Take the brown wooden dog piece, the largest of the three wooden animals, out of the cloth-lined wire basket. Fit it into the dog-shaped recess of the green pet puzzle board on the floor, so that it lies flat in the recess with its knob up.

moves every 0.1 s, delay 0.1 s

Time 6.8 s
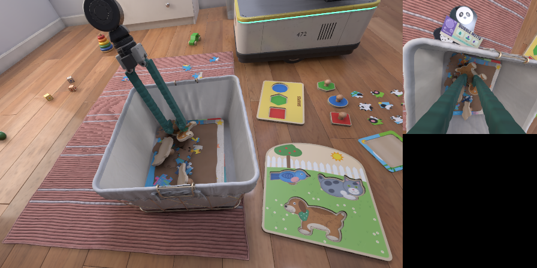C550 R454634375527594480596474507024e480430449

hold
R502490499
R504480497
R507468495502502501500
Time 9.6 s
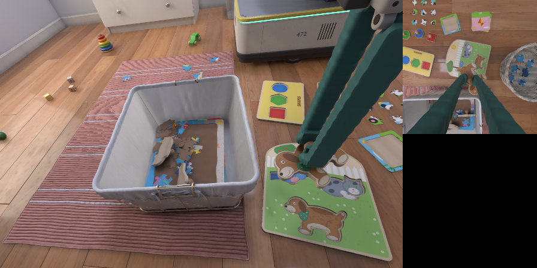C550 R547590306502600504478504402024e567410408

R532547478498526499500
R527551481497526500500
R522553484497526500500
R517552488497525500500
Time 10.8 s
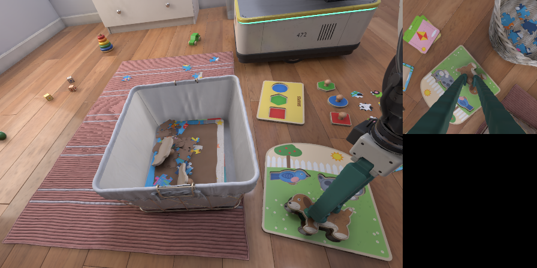C550 R565643293503600500411503455024e577453394

R500503501
hold
hold
hold
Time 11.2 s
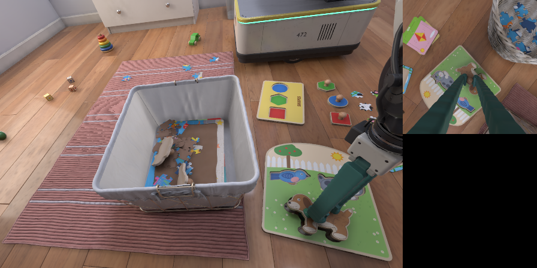C550 R565643293503600499410502456024e577454394

hold
hold
R500503499
R500503500
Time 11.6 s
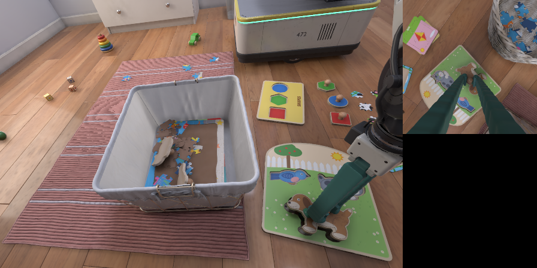C550 R565644293503600499410502456024e577456394

R500502500
hold
hold
hold
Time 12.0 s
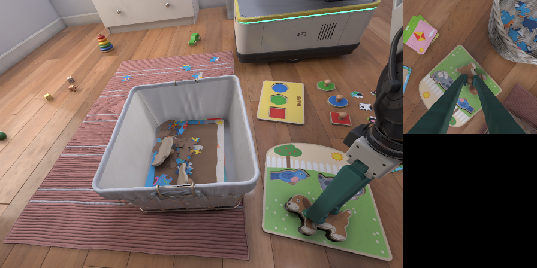C550 R565645293503600499410502456024e577457394

hold
R499499501
R499502502
R499505502
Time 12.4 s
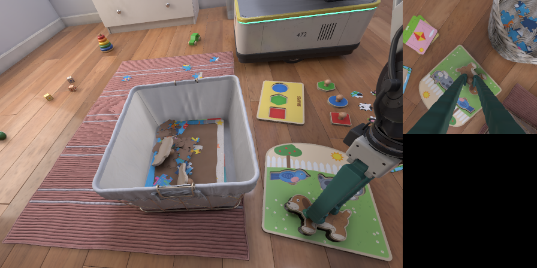C550 R565645293503600499410502456024e577456394

R499506501
R499507501
R500507501
R500508501
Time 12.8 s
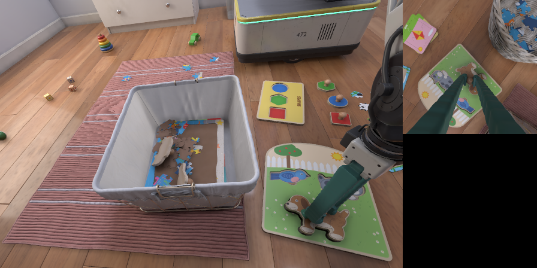C550 R565647293503600499410502456024e576458394

R500507500
R500506500
R500505500
R500504500
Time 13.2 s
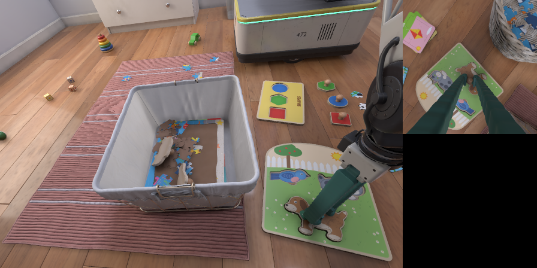C550 R565650294503600500410503456024e576461393

R500499500
hold
R500499500
hold
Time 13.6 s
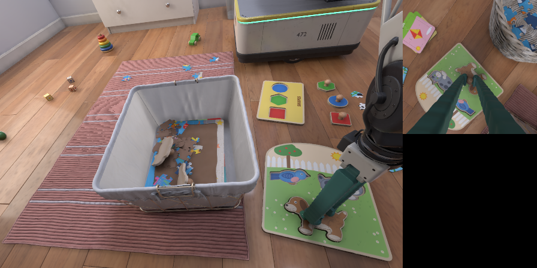C550 R565650293503600499410502456024e576462393

hold
hold
R500499500500500500521
hold
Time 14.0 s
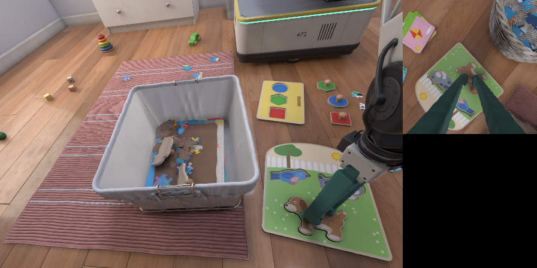C550 R565650293503600499410502456024e576462393

hold
hold
hold
hold
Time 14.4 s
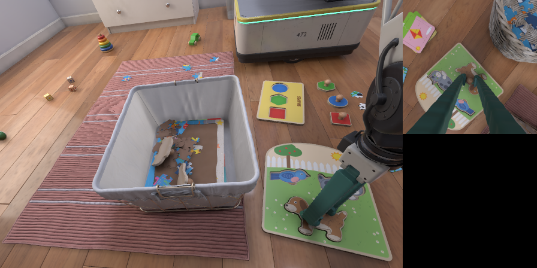C550 R565650293503600499410502456037e576461393

hold
R500500501
R500499501
R500490501
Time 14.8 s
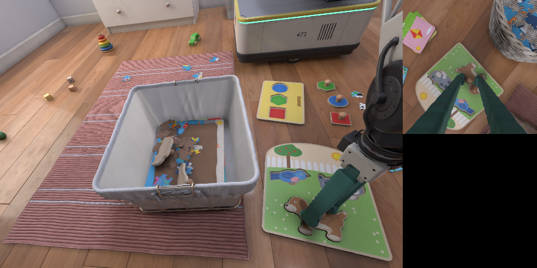C550 R565650294503600499410502456045e576461393

R500479501499500501500
R501465504496500501500
R502456508494500500500
R501450511492500500500
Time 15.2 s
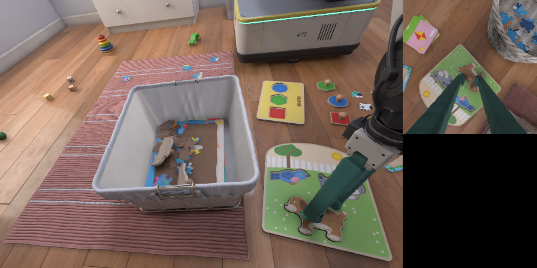C550 R565641295502600496410500456045e577450395

R501451513492500501500
R502454514492500501500
R502460514492500501500
R501470512493500500500
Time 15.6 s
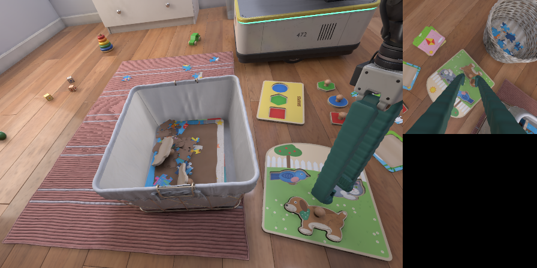C550 R566620300500598481410492457045e578419402

R501483508496500500500
R501497504499500500500
R501497502
hold
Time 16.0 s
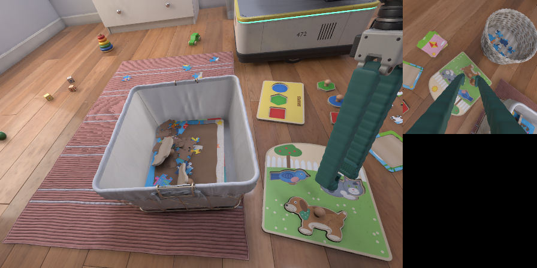C550 R566613303499597474410488458045e579408407

hold
hold
hold
hold
R500499500
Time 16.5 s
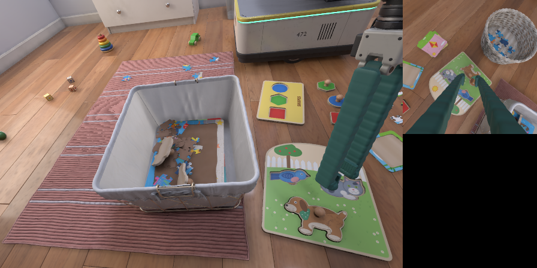C550 R566613303499597475410488458045e578408407

R500497500
hold
hold
R500499501
hold
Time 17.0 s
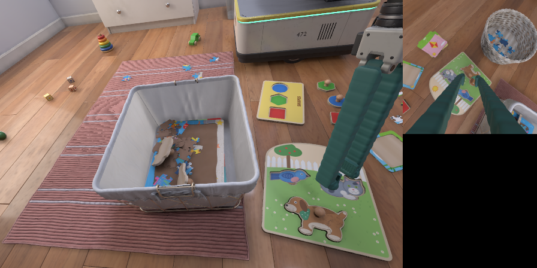C550 R566612303499597475410488458045e579408407

R500499500
hold
hold
hold
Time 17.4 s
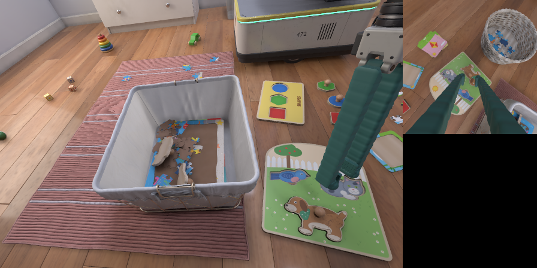C550 R566612303499597475410488458045e579408407

hold
hold
hold
hold
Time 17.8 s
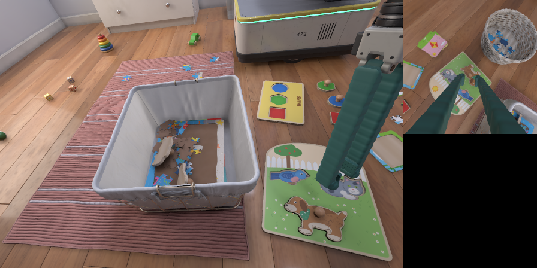C550 R566612303499597475410488458045e579408407

hold
hold
hold
hold
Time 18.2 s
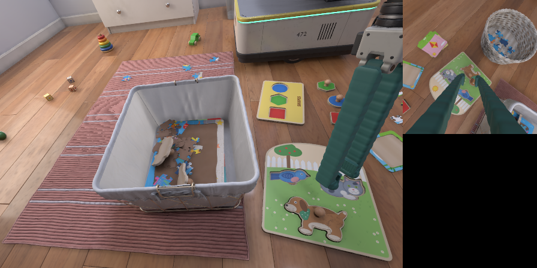C550 R566612303499597475410488458045e579408407

done
